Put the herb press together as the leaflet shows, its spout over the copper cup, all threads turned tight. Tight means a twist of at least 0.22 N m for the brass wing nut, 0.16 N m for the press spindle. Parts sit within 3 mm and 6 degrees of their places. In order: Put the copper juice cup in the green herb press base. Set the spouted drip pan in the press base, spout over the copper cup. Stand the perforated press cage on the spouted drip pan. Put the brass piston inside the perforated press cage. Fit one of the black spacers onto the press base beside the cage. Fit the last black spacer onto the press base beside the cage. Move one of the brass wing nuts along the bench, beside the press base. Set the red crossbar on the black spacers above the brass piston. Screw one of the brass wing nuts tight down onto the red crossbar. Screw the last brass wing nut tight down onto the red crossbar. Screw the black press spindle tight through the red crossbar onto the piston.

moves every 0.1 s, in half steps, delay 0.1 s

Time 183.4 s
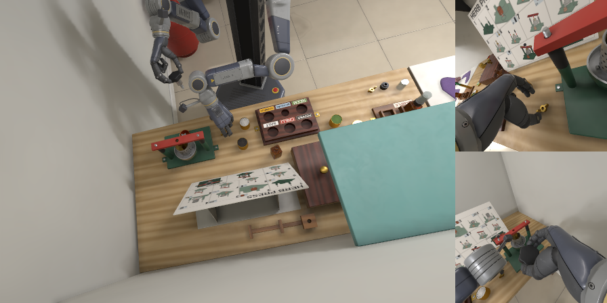C570 R418682388547570447425500434042t515518624i524574625m506575626r490543556l478542551e441711467 L456735354500600499437500578042t516482624i523425626m506425626r490459566l479461559e515690394

L499548504t500498500i500502500m500502500r500501500l501500500
L500536503t500491498i500506499m500506499r500500499l501500499
L500520503t499505501i500500501m500499501r500500501l500500501
L500510503
L500506503i500498500
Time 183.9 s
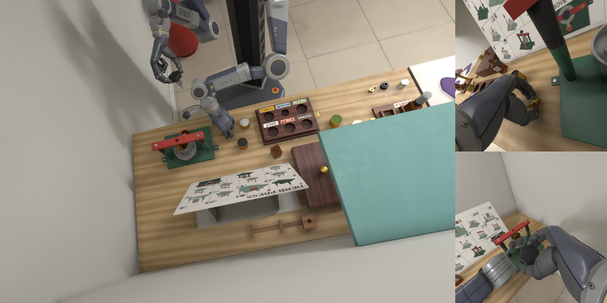C570 R418682388547570447425500434042t515518624i524574625m506575626r490543556l478542551e441711467 L456745355500600499434501575031t515475624i523429626m506429625r490460565l479461559e513693397

Lt500502500
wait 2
Lt501502500
hold
Lt501503501
Lt500498501i500503500m500504500
Rt501522495 Lt500496500i500504500m500505500
Lt500495500i500504500m500505500
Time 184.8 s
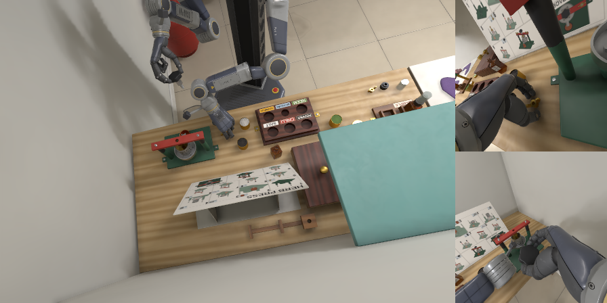C570 R418682388547570447425500434042t515518624i524574625m506575626r490543556l478542551e441711467 L456745355500600499434501575031t515477625i523431625m506431625r490460566l478461559e513693397

Lt500495500i500504500m500505500
Lt500495500i500504500m500505500
Lt500494500i500504500m500505500
Lt500493500i500504501m500505500
Lt500493499i500504500m500505500
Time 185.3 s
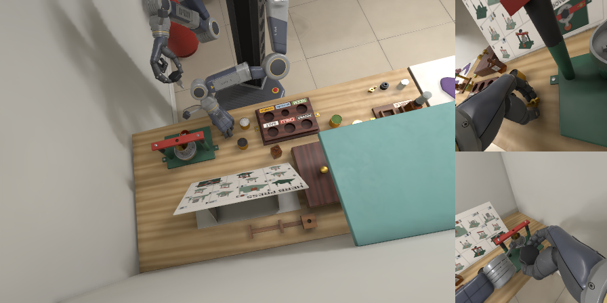C570 R418682388547570447425500434042t515518624i524574625m506575626r490543556l478542551e441711467 L456745355500600499434500575020t514473625i523437626m506439626r490460566l478461559e513693397

Lt501492499i500505500m500506500
Lt501493500i500506500m500506500
Lt501498500i500505500m500501500
Li500506499
Lt501489496i499504498m500506497
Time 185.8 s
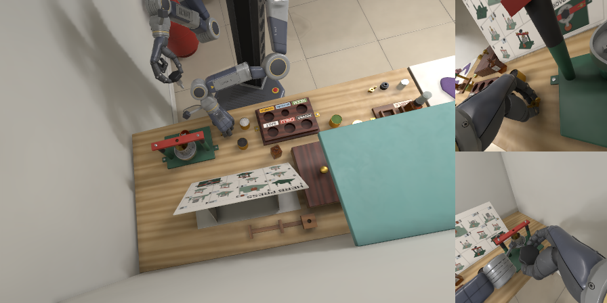C570 R418682388547570447425500434042t515518624i524574625m506575626r490543556l478542551e441711467 L456745355500600499434501575012t515470625i524443626m506443626r490460566l478461559e513693397

Lt502480494i498507497m499510496r500500497l501500498
Lt503473491i498509496m499511495
Li498510496r500500497l501500497
Lt502476491i498511496r500500497
Ll500500498
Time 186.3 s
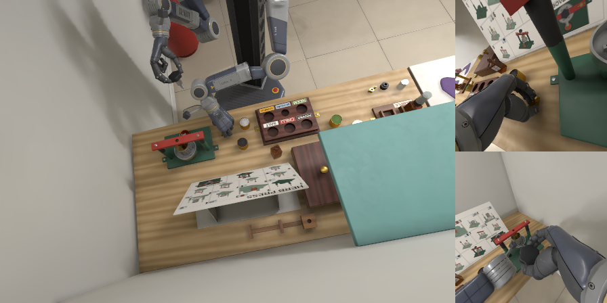C570 R418682388547570447425500434042t515518624i524574625m506575626r490543556l478542551e441711467 L456745355500600499434501575008t515467625i524443625m506445625r490460562l479461557e513693397

Lr500500497l500500498
L503498500
L503474500t501478492r500499497l500499498
L500444500500502500500e505480483
L494418497500510500500i497512495l500499498e506468473
L491402492500518500500r499499498l500499498e505462470
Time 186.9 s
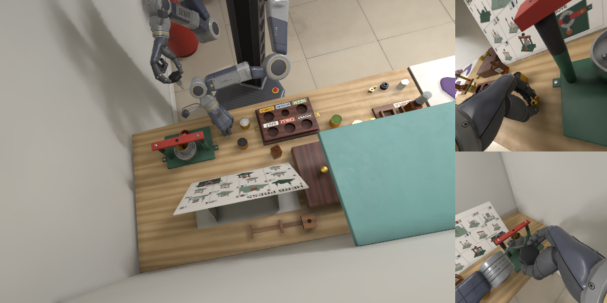C570 R418682388547570447425500434042t515518624i524574625m506575626r490543556l478542551e441711467 L456737354500600499435501576008t516466624i524442626m506445626r491459558l479460553e514689393

L488398489500522500500e503458470
L487398488500524500500e501454469
L481400483500526500500e495450469
L474404475500528500500e491446471
Rt503522495 L461416465501530501500
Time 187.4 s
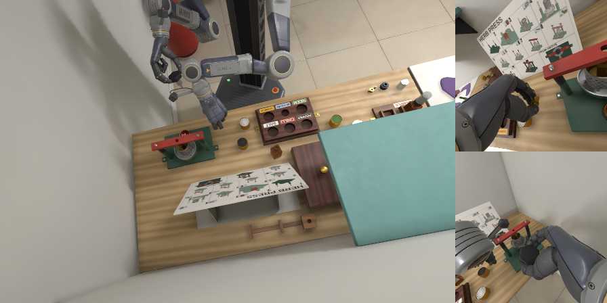C570 R418682388547570447425500434042t515518624i524574625m506575626r490543556l478542551e441711467 L451710350500600499454501589008t516466624i523442626m506445626r490458556l478459551e514676385

L454434456501528501500
L452458455500522500500
L457478459500516500500
L469492472500510500500t499478492r500499500
L482496484499506501500
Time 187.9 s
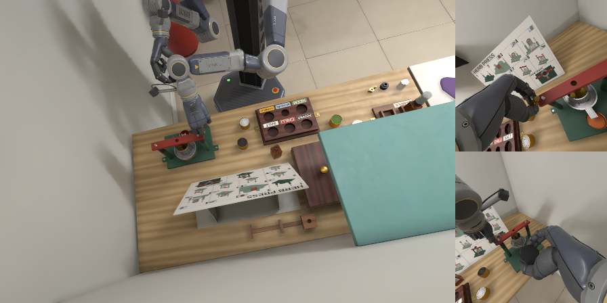C570 R418682388547570447425500434042t516518624i524574625m506575626r490543556l478542551e441711467 L439697338500600501474499597008t516466624i523442626m506445626r490458556l478459551e506666382

L491498492497504500500
L496498496
hold
hold
hold
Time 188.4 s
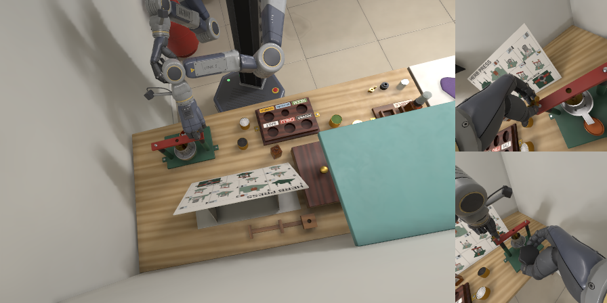C570 R418682388547570447425500434042t516518624i524574625m506575626r490543556l478542551e441711467 L437697336500600500477500597008t515467625i523442625m506445626r490458556l478459551e505665382

L500498503
Le489524512
Le480542520
Le477544523
Le476540524
Le473536527
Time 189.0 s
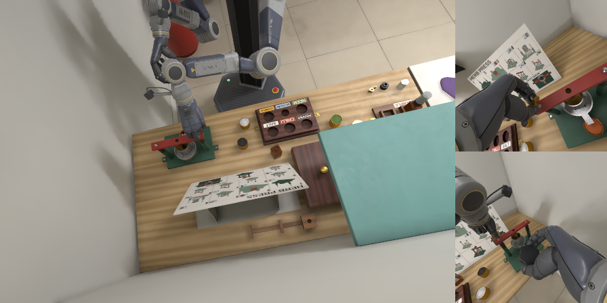C570 R418682388547571447425500434042t516518624i524574625m506575626r490543556l478542551e441711467 L437696336500600500477500597008t515467625i523442625m506445626r490458556l478459551e500675386

Le475534528
Le477526523
Rt501522495i498489498m500489496 L500500503
hold
hold
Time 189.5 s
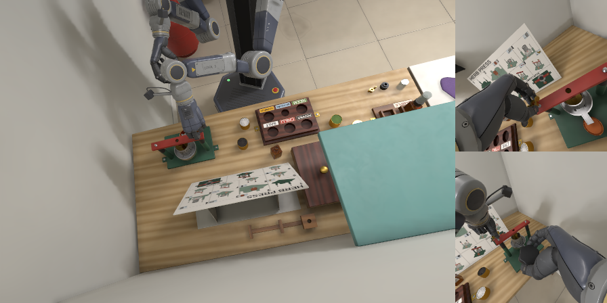C570 R418682388547570447425500434042t515518624i524574625m506575625r490543556l478542551e441711467 L437697336500600500477500597008t515467625i523442625m506445626r490458556l478459551e496680391

L501508501
L501518501
L501518501
L503514503
L503510503
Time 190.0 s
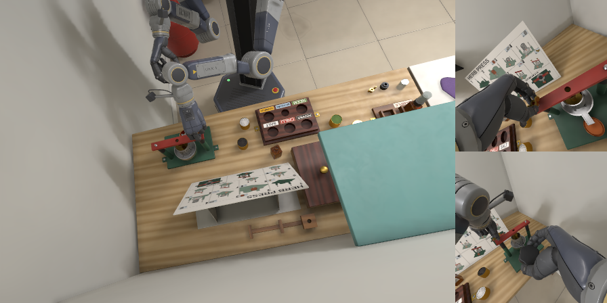C570 R418682388547570447425500434042t515518624i523574625m506575625r490543556l478542551e441711467 L437700336500600500477500597008t515467625i523442625m506445626r490458556l478459551e496682392

L500506503
L500504500
hold
Lt499477492i499510497
hold
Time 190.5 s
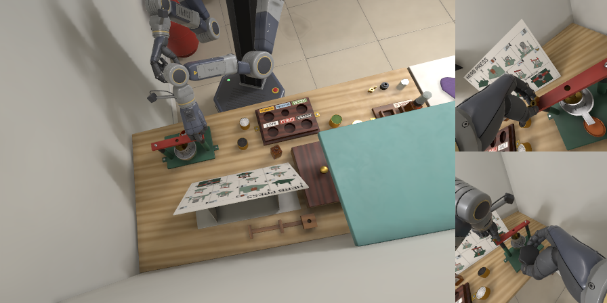C570 R418682388547570447425500434042t515518624i523574625m506575625r490543556l478542551e441711467 L437701336500600499477501597008t515467625i523443625m506445625r490458556l478459551e496682392

L500504503
hold
hold
L499504501500542500500
L499504501500582500500
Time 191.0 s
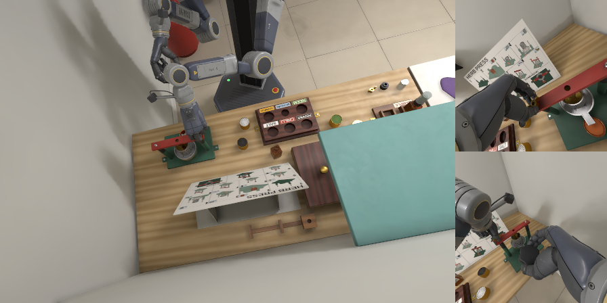C570 R418682388547570447425500434042t515518624i523574625m506575625r490543556l478542551e441711467 L437701336501600499481501598007t514467625i524444625m506445625r490458556l478459551e499684392

L500504503500596500500
L500504503500596500500
L500502503501596501500
L500502503501598501500e542490489
L500502503500598500500
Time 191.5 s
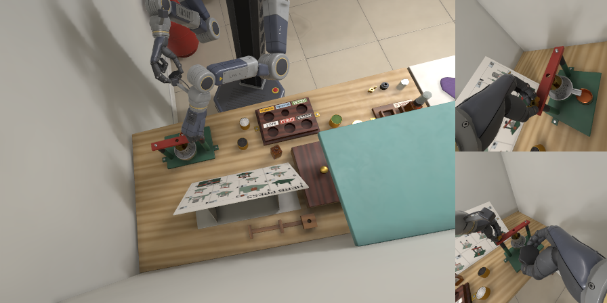C570 R418682388547570447425500434042t515518624i523574625m506575625r490543556l478542551e441711467 L437701336500600500565500576007t514467625i524444625m506445625r490458556l478459551e514687391

L500502503500596500500
L500502503500596500500
L500500503499590501500t502477492i497509496m499511495
Rt500521495i499489498m500489497 L501496501500558503500
L501492501
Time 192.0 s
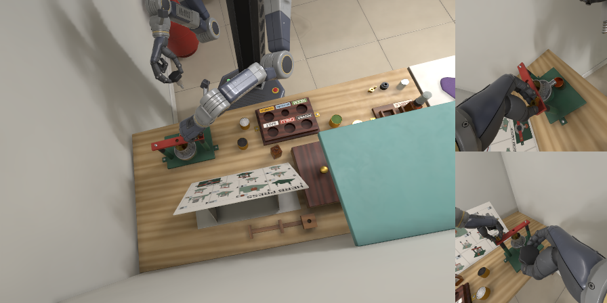C570 R418682388547570447425500434042t515518624i523574625m506575625r490543556l478542551e441711467 L437701336500600499600500507007t514467625i524444625m506445625r490458556l478459551e513678386

hold
Lt499479492i498512495m500511494
hold
Rt503522495i499490498
hold
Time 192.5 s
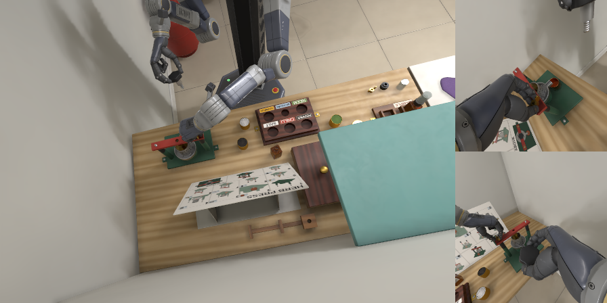C570 R418682388547570447425500434042t514517624i524573625m506575625r490543556l478542551e441711467 L437701336499600500600501498007t515466625i524443625m506445626r490458556l478459551e512677386

hold
L500496503t499489496i498506498m500506497
L500498503t500501500i500501500m500501500
L497498503t500501500i500498500m500498500
L497496503t500502500i500497500m500497500
L495496503t500502500i500496500m500496500
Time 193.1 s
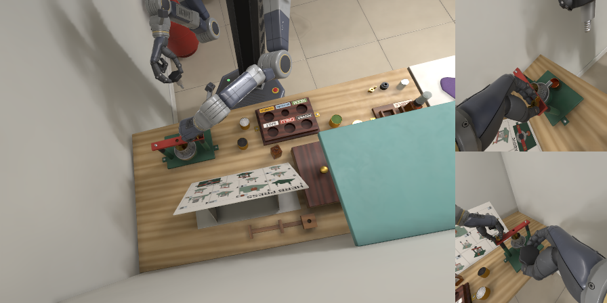C570 R418682388547570447425500434042t514518624i524574625m506575625r490543556l478542551e441711467 L437701336499600500600501498012t516470625i524442626m506444626r490458556l478459551e511677386

L493496499t500506499i500493500m500490500r500501502l500501501
L491496486500494500500t500513499i500487500m500485500r500501504l500501504
L487498475500488500500t499512499l500501503
L480500477500484500500t500505500r500501506l501501505
L474500484499484499500t500499500l501501504
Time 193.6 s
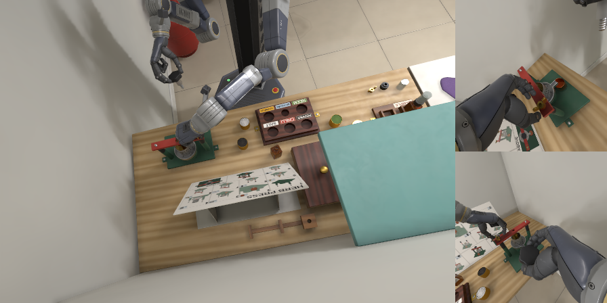C570 R418682388547570447425500434042t514518624i524574625m506575625r490543556l478542551e441711467 L434701332499600500600501504040t515483624i524428626m506428626r490459560l478460555e509674385

L470498495499484499500t500496500r500501505l501501504
L471498506500484500500t499494500r500500502l500500502
L474498517500484500500r500500501
L480500525499484501500t500493500r500500501
L490500532499484501500t502493499
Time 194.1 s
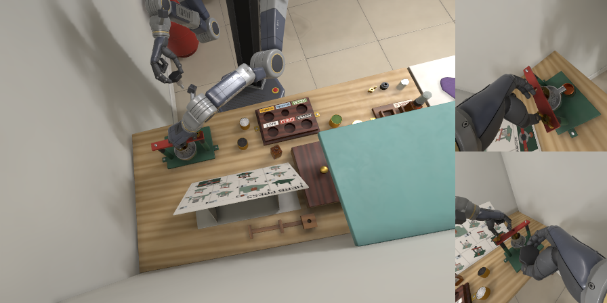C570 R419682388547571447425500433042t514518624i524574625m506575625r490543556l478542551e441711467 L426701332499600499598501521040t512482625i524427626m506427626r490460566l478461559e505675385

L503500535500484500500t503493499
L515500532500484500500t505495499
Rt503522496 L526500525501484499500e529522510
L535500512501484499500t505503501e530516505
L537500498500484500500t504505501
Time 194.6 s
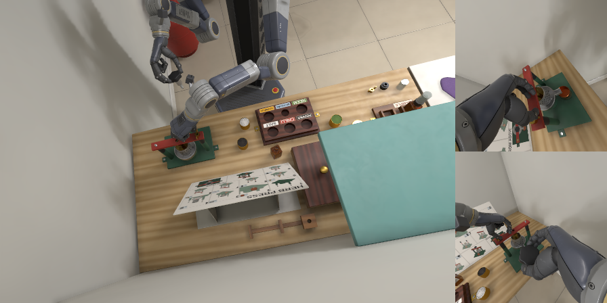C570 R418682388547570447425500434042t515517624i524574625m506575625r490543556l478542551e441711467 L430700338500600499594501534030t515472623i524427626m506427626r490460566l478461559e510681388

L535502485500484500500t502507502
L528502477500484500500t500508501
L517500469500484500500t497508501
L507498466500484500500
L492498466500484500500t494504500
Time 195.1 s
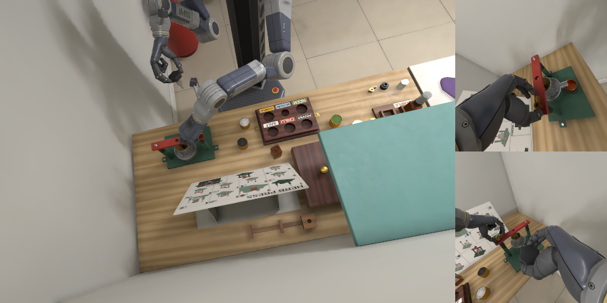C570 R418682388547570447425500434042t515517624i524574625m506575625r490543556l478542551e441711467 L436701333500600500588501548038t520480625i524427626m506427626r490460566l478461559e514682389

L483498471500484500500t494501500
L475498483500484500500t494499500
L470498495499484501500t496496500
L471498506497484500500t498494499
L473498516499484499500t500492499
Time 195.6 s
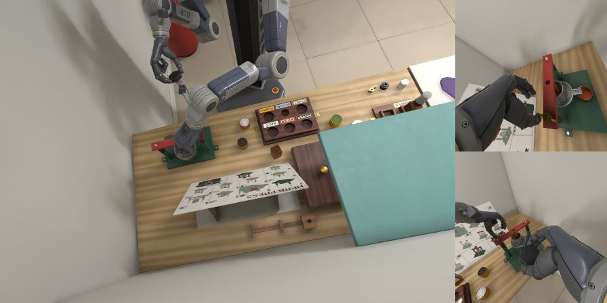C570 R419682388547571447425500433042t515517624i524574625m506575625r490543556l478542551e441711467 L430701327500600500578501563044t511486625i524427626m506427626r490460566l478461559e508679387

L480498525500484500500t502492499
L489500533500486500500t504493500
L502500537500486500500t506495500
L513500536500484500500t508497500
L526502528500484500500t508501501
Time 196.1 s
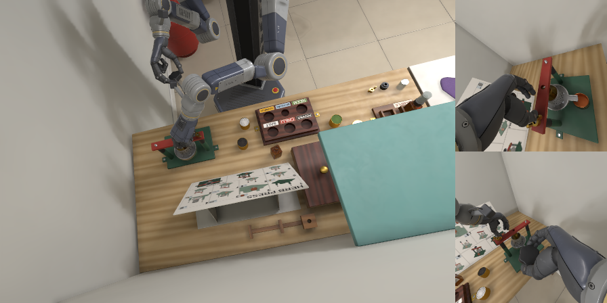C570 R418682388547571447425500434042t515517624i524574625m506575625r490543556l478542551e441711467 L429700333499600499568501574030t512472623i524427626m506427626r490460566l478461559e509683389

L532502518501484499500t507505501e523514507
L537502504501484499500t503508501
L536500489500484500500t500509501
L531500477501484501500t497508501
L522500472500484500500t496507501
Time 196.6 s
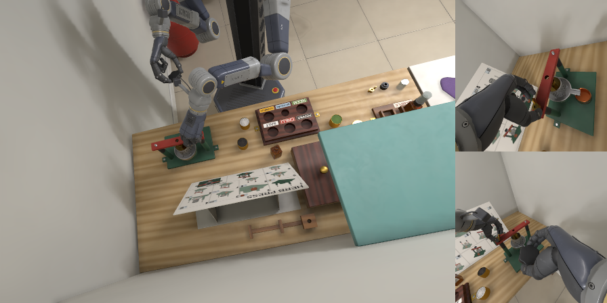C570 R418682388547570447425500434042t515517624i524574625m506575625r490543556l478542551e441711467 L437701333499600500556501583037t521479624i524427626m506427626r490460566l478461559e513685390

L511500467500484500500t494504501
L497498468500484500500t494501500
L484498473499484499500t494497500
L476498482499484499500t495495499
L471498493500484500500t497493499
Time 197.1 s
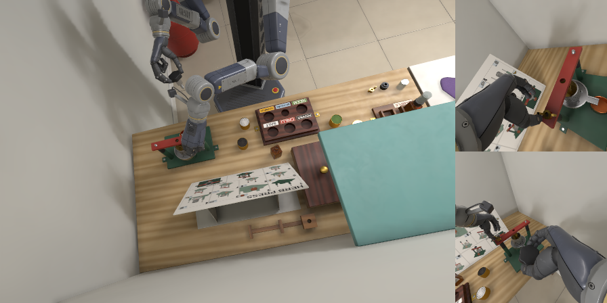C570 R419682388547570447425500434042t515517624i524574625m506575625r490543556l478542551e441711467 L436701325500600500542500591044t513486625i524427626m506427626r490460566l478461559e508681388

L471498506499484501500t500492499
L474498517499484501500t502492499
L480498528500486500500t505493500
L489498536500486500500t506495500
L498500538500484500500t507498500
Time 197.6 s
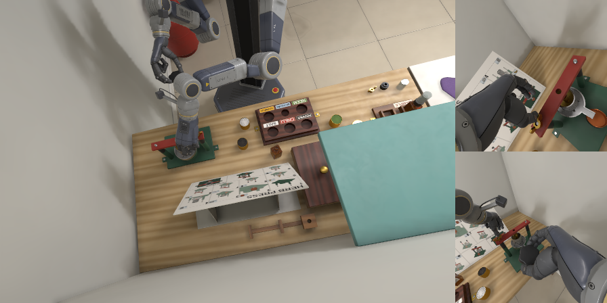C570 R419682388547571447425500433042t515517624i524574625m506575625r490543556l478542551e441711467 L431701328500600500529500596034t510476623i524427626m506427626r490460566l478461559e503680389

L512500535500484500500t507502501
L524502530500484500500t506506501
L534502519501484499500t503508502e519510503
L539502508501484499500t500509501
L536500492500484500500t498508501
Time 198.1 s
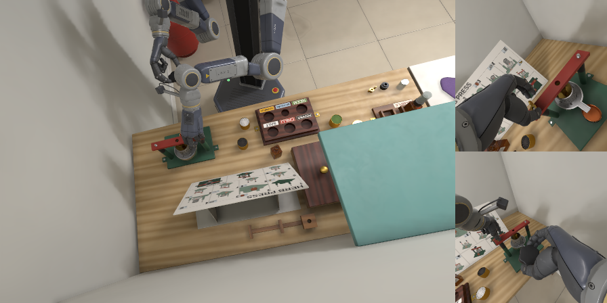C570 R418682388547570447425500434042t515517624i524574625m506575625r490543556l478542551e441711467 L437701334500600500513500599035t521477624i524427626m506427626r490460566l478461559e506684391

L533500481500484500500t496506501
L524500473500484500500t494504500
L512498468500484500500t494500500
L498498469500484500500t494497499
L486498474499484499500t496494499
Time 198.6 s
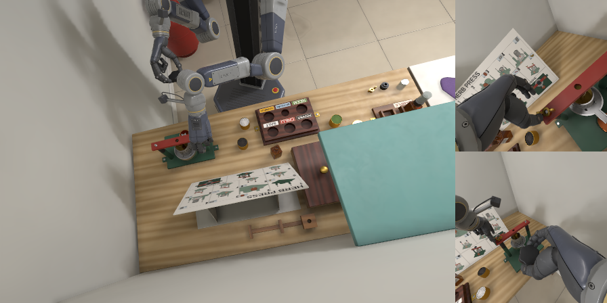C570 R418682388547570447425500434042t515517624i524574625m506575625r490543556l478542551e441711467 L442702327499600500496500600045t515487625i524427626m506427626r490460566l478461559e504682389

L478498483499484499500t498493499
L473498494500486500500t500492500
L471498506499486501500t503492500
L473498519499484501500t505493500
L479500530500484500500t506496500
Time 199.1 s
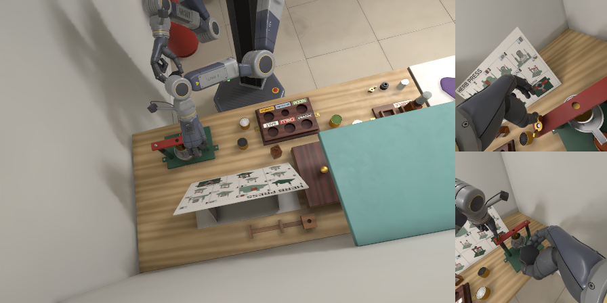C570 R419682388547571447425500433042t515517624i524574625m506575625r490543556l478542551e441711467 L436701325500600500482500598034t510476624i524427626m506427626r490460566l478461559e496677389

L486500536500484500500t506500500
L499500540500484500500t505504501
L514502539500484500500t504506501
Rt503522495m500490498 L526502531500484500500t502508501
L534500519501484499500t499508501
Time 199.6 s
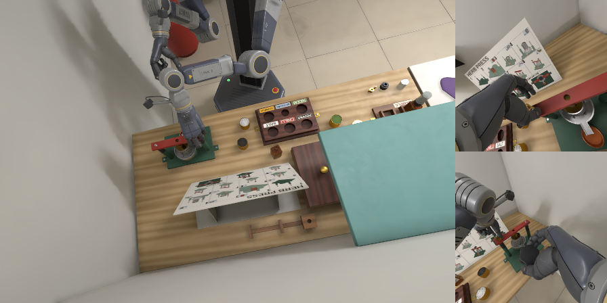C570 R418682388547570447425500434042t515517624i524574625m506575625r490543556l478542551e441711467 L437701334500600499467501594034t520476624i524427626m506427626r490460566l478461559e495680391

L537500506501484499500t497507501e515502495
L535498497500486500500t495506500
L522498496500492500500t494503500
Lt494499500
L504498501t494496500
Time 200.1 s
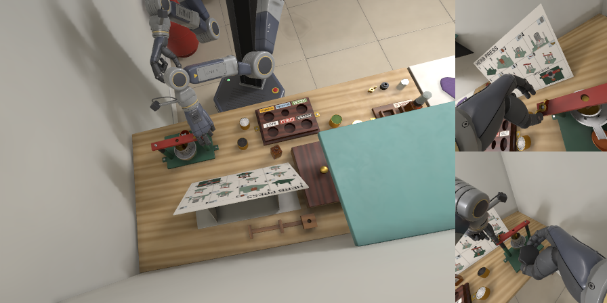C570 R418682388547570447425500434042t516518624i524574625m506575625r490543556l478542551e441711467 L443702334500600500457500590044t518486625i524427626m506427626r490460566l478461559e497680391

L503498500500500500500t495495499
Lt496495499
Lt497494499
Rt501522495
L495498506t501499500i499506500m500506500
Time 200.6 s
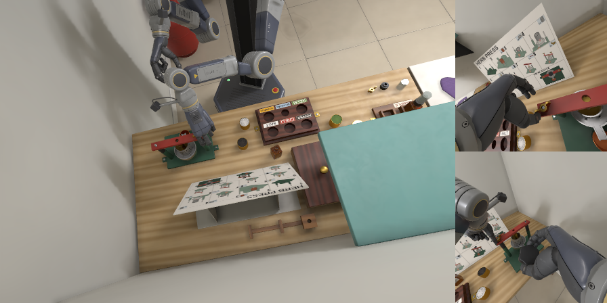C570 R418682388547570447425500434042t516518624i524574625m506575625r490543556l478542551e441711467 L443702334500600500457500590040t513482624i524427626m506427626r490460566l478461559e497680390

L481500510
L472502513i500506500m500506499
L472500513i500506500m500506499
L482500508i500506500m500506500
L493500505t501500500i500506500
